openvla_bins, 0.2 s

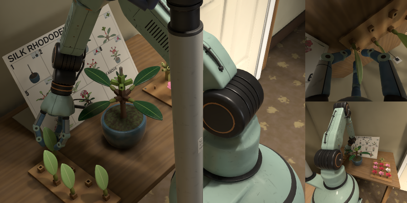R -288 117 1283, -22 95 23, -16 20 -97, 30, tips 0 -23 147, 20 12 147, -19 12 147. Base. Camera 1016, 0 -75 -66

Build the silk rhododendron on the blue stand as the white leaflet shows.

128 130 128 128 128 128 54 128 128 128 128 128 128 128 128 128 128 128 128
